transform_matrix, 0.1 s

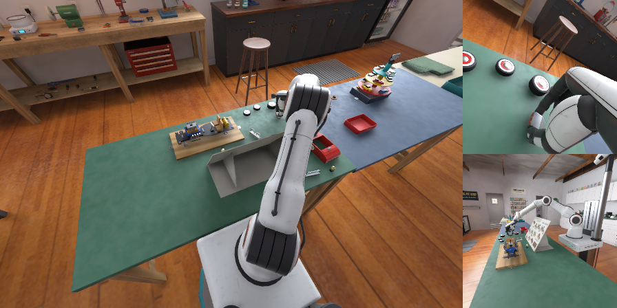R 697 -487 24, -1 0 -100, 93 -37 -1, 13, tips 21 41 177, 22 87 178, 9 61 102, -14 57 91, -30 56 82. Base. Camera 11 124 733, 56 -24 -79, -39 -92 0
matrix: 0.368 0.930 -0.008 0.697 0.930 -0.368 -0.003 -0.487 -0.006 -0.006 -1.000 0.024; gripper: 0.013; thumb: 0.021 0.041 0.177; index: 0.022 0.087 0.178; middle: 0.009 0.061 0.102; ring: -0.014 0.057 0.091; little: -0.030 0.056 0.082
base: 0.000 0.000 0.000

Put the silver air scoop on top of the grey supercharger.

matrix: 0.364 0.931 -0.009 0.697 0.932 -0.364 -0.002 -0.480 -0.005 -0.007 -1.000 0.044; gripper: 0.000; thumb: 0.023 0.058 0.172; index: 0.024 0.071 0.173; middle: 0.009 0.061 0.098; ring: -0.014 0.057 0.087; little: -0.029 0.057 0.078
